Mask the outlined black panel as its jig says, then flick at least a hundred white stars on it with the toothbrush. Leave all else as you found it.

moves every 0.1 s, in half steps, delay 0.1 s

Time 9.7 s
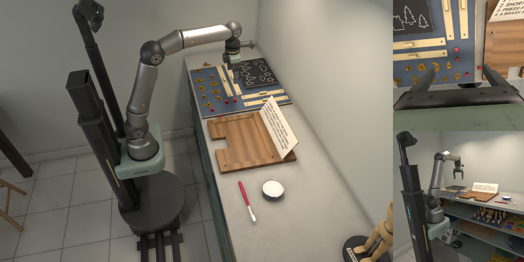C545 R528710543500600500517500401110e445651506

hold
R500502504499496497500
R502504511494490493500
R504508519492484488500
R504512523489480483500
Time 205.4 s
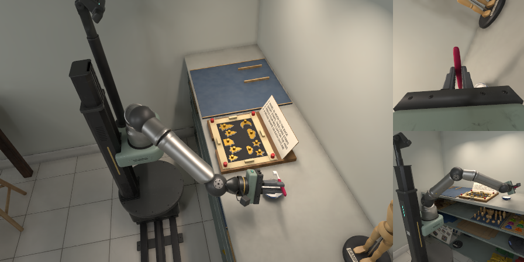C545 R559724389598518503486587453014e437682443

R484500453500504496500
R492500476
hold
hold
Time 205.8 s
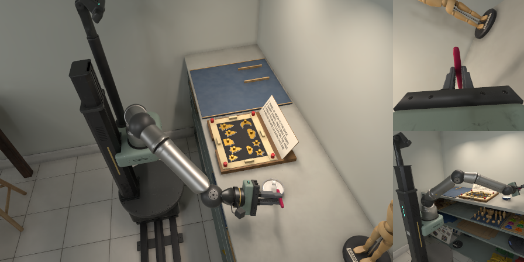C545 R556724380599515501487587453014e436687439

hold
R500514500
R500530500
R500532500
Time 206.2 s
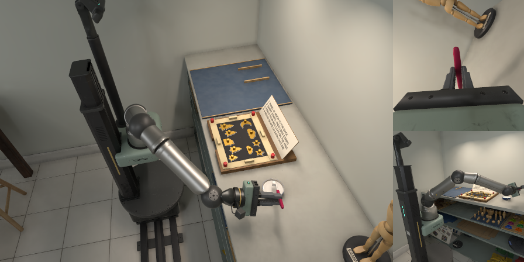C545 R556726380599515501487587453014e436687439

R500526500
R500526500
R500526500
R500524500
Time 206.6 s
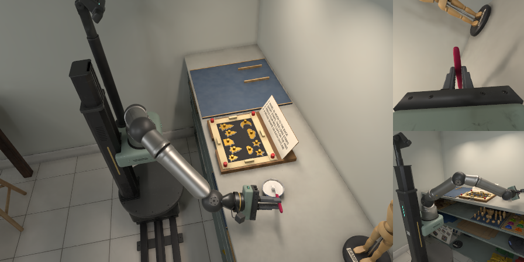C545 R556733380599515501487587453014e436691437

R500524500
R500516500
R500504500
R500494500
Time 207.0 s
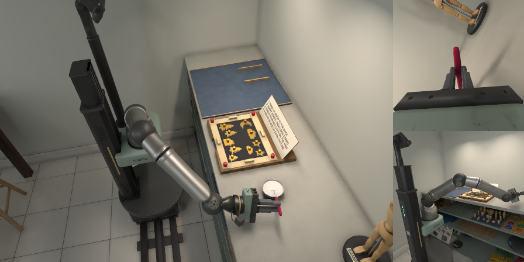C545 R556736380599515501488587453014e436692436

R500488500
R500484500
R500484500
R500484500
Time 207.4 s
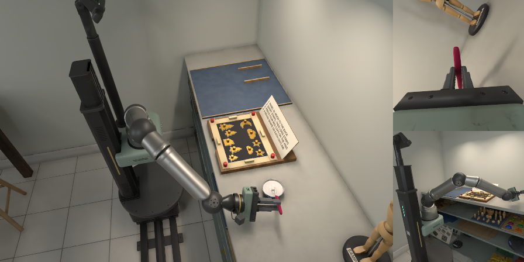C545 R556734380599515501487587453014e436691436

R500484500
R500486500
R500486500
R500488500
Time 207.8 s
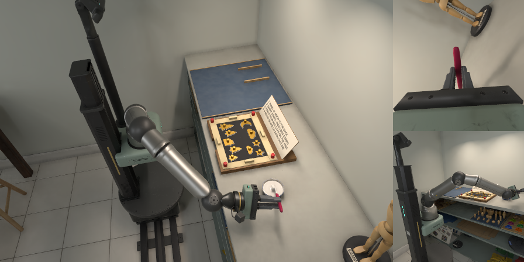C545 R556730380599515501487587453014e436689438

R500488500
R500490500
R500492500
R500492500
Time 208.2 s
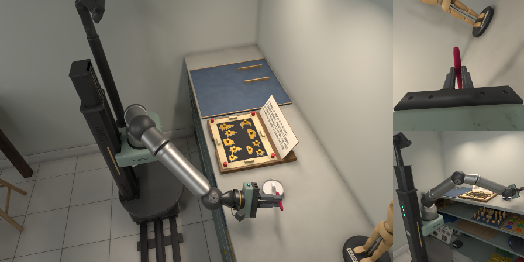C545 R556728380599515501487587453014e436688438

R501492503
R505486515499500502500
R514482531500500504500
R526488555502498507500
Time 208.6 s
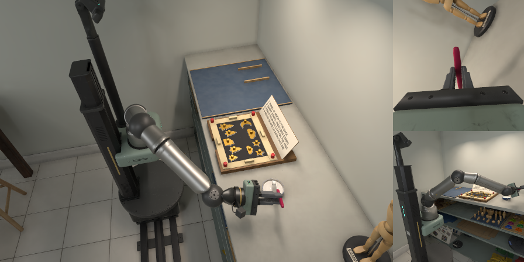C545 R558724384599516501486587453014e437685441

R535500576503496510500
R538504587502498511500
R536508586502498511500
R525524576
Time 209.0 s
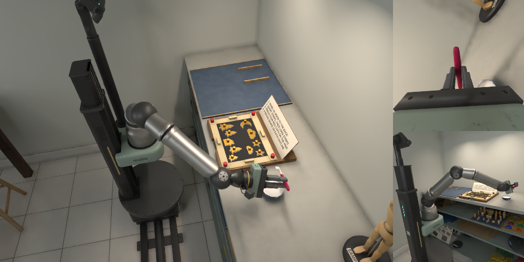C545 R565725400597523503481587454014e439680446

R513536561501498503500e496498500
R505528543e491502495
R501514530
R500506517
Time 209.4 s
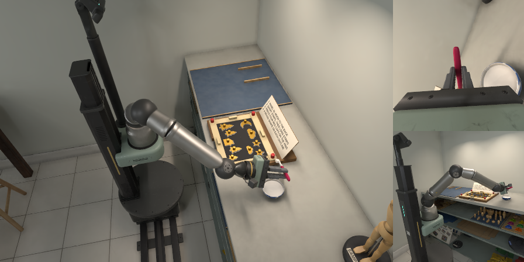C545 R568731412597525504480586454014e439678448

hold
R500500500
hold
hold
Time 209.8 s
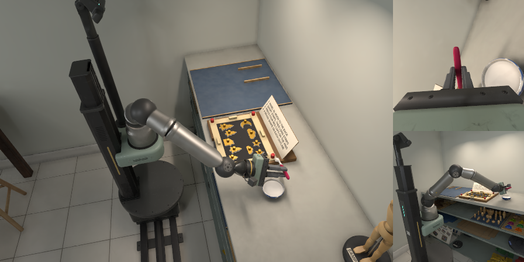C545 R568731413597525504480586454014e439677448

R499500521
R500500540
R499500547
R502502546
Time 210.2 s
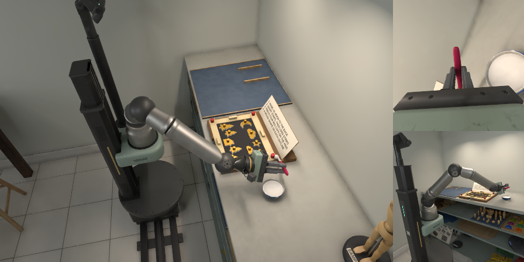C545 R568731419597525504480586454014e438676449

R508500529
R517500506
R513500477
R503500458
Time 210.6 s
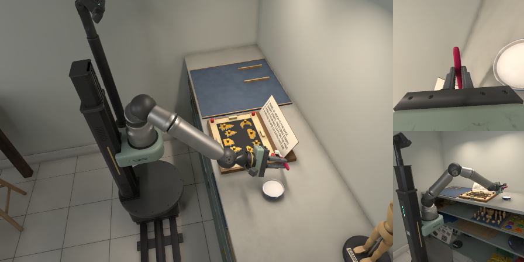C545 R570731423597525505480586454014e438675451

R498500450
R498500454
R490500475
R483498500
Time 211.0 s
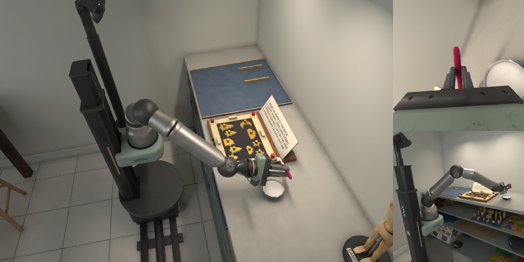C545 R570731413597525505480586454014e440678448

R489500524
R498500540
R499500547
R500500545
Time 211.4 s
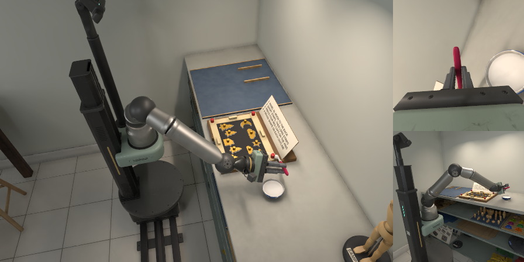C545 R568731419597525504480586454014e438676449

R509500527e501498503
R517500506e508508495
R511502476e508514490
R503500458e507516488
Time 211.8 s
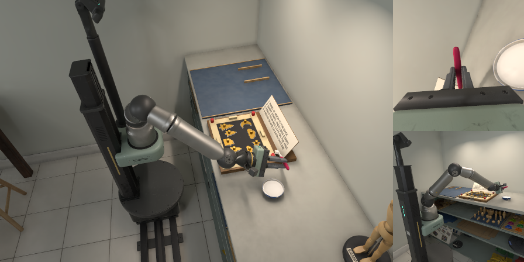C545 R570731423597525505480586454014e438675450

R500500451e507516488
R497500456e506514489
R488500474e496504494
R484498498e487494499
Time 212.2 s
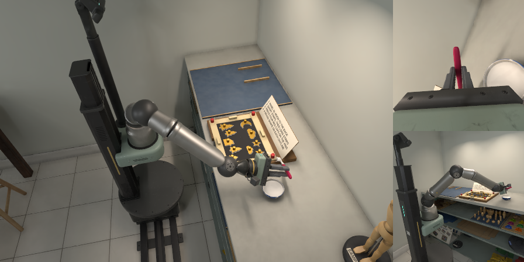C545 R570731413597525505480586454014e440678448

R490500522
R498500540
R500500549
R500500545
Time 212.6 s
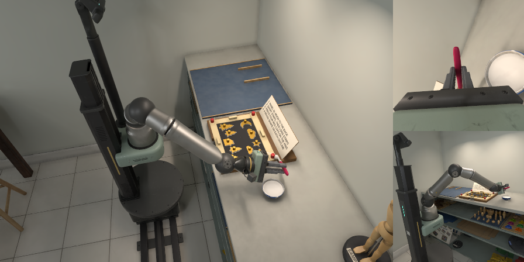C545 R568731419597525504480586454014e437676448

R507500526
R515500506
R512500479
R505500459
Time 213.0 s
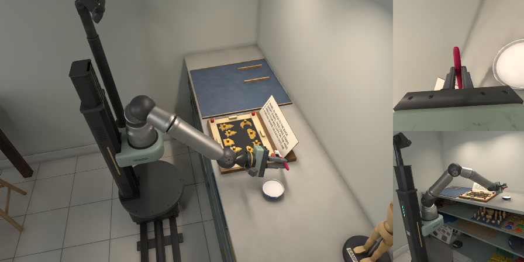C545 R570731422597525505480586454014e438676449

R500500451
R498500454
R489500472
R484500498
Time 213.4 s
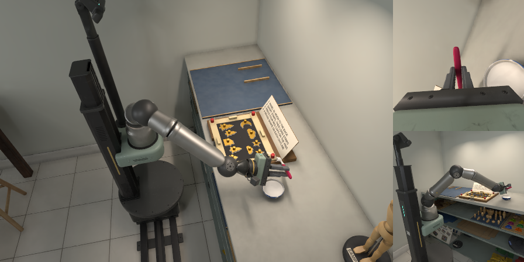C545 R570731413597525505480586454014e440678448

R489498524
R497500542
R500500549
R501498543e490488509
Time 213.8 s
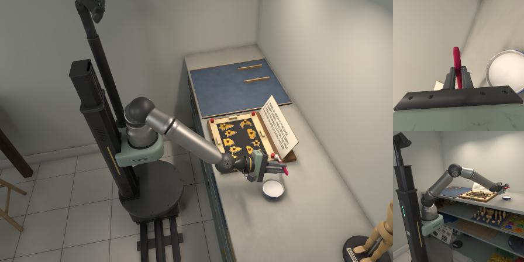C545 R568731420597525504479586454014e437675449

R503480527e492488510
R504464500
R496466464499500497500
R486476435500502496500
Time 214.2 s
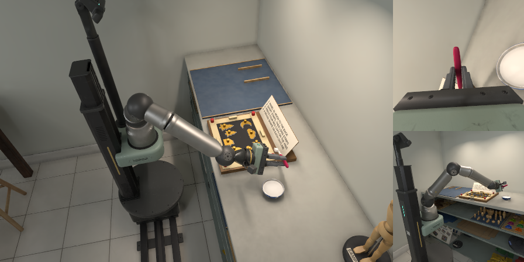C545 R568726422597525504480586454014e436673451

R477486414500502494500
R474496411498502493500
R473500408498502493500
R474500411498502493500
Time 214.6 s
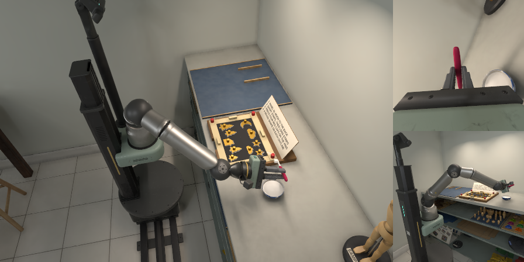C545 R562724401598520503484587453014e435678445

R473500413498502493500
R476500418
R482500435500502496500
R488500457500502496500
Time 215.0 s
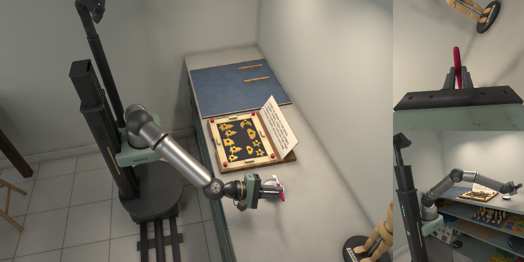C545 R557724383599516502487587453014e435686439

R494500476
R498500493
hold
hold
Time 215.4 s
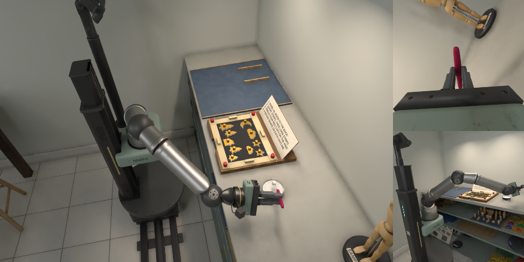C545 R556724380599515501487587453014e435687438

R500514500
R500528500
R500532500
R500528500
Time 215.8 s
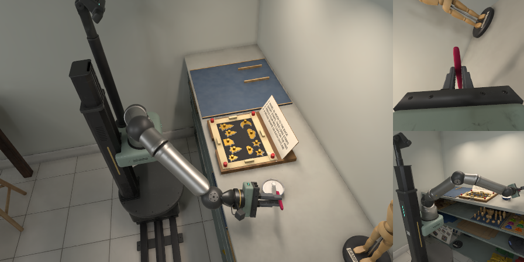C545 R556728380599515501487587453014e435689437

R500528500
R498526499
R498524499
R500524500
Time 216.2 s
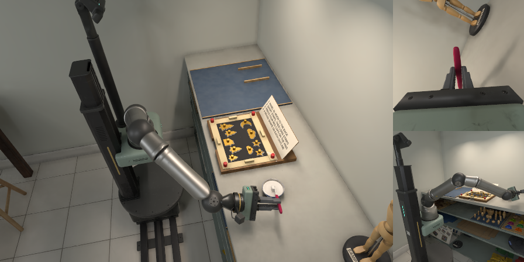C545 R556734380599515501487587453014e435692435

hold
hold
R500494500
R500490500
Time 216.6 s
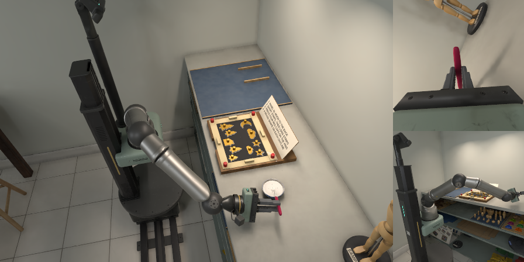C545 R556736380599515501487587453014e435693435

R500486500
R500484500
R500484500
R500484500
